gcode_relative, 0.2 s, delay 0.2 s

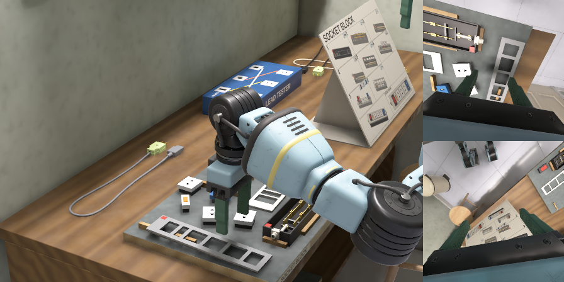R 428 61 324, 0 0 -100, 0 100 0, 110. L 277 666 82, 3 0 -100, -46 89 -1, 66. Base. Camera -617 1253 733, 77 -47 -42, -52 -85 0

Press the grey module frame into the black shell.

T2 G91 G1 X3.5 Y6.6 Z-0.4
